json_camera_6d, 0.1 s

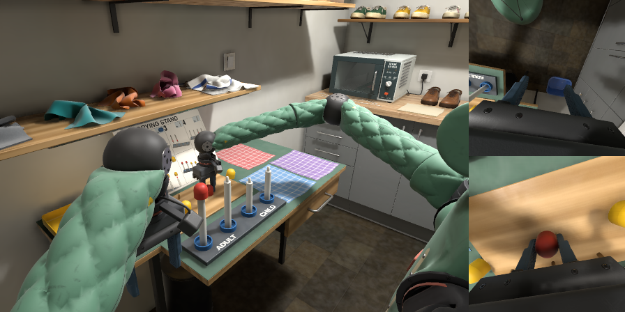R -104 139 1190, 0 91 42, -67 31 -67, 39. L -132 194 496, 0 91 42, -68 31 -67, 71. Base. Camera 645, 0 -91 -42
{"right": {"position": [-0.104, 0.139, 1.190], "rotation": [0.741, 0.279, -0.611, -0.672, 0.312, -0.671], "gripper": 0.039}, "left": {"position": [-0.132, 0.194, 0.496], "rotation": [0.737, 0.284, -0.613, -0.676, 0.308, -0.669], "gripper": 0.071}, "base": [0.000, 0.000, 0.000]}

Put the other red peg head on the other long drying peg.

{"right": {"position": [-0.103, 0.137, 1.188], "rotation": [0.740, 0.279, -0.611, -0.672, 0.312, -0.671], "gripper": 0.032}, "left": {"position": [-0.132, 0.194, 0.496], "rotation": [0.737, 0.284, -0.613, -0.676, 0.308, -0.669], "gripper": 0.071}, "base": [0.000, 0.000, 0.000]}
